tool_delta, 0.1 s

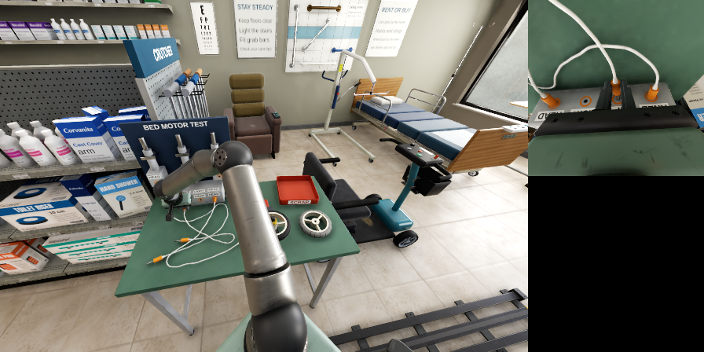R -384 657 578, -7 91 40, -98 0 -17, 14. Base. Camera 706, 0 62 78, 100 0 0

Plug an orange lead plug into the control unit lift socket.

R492499504500500500486 B500500500
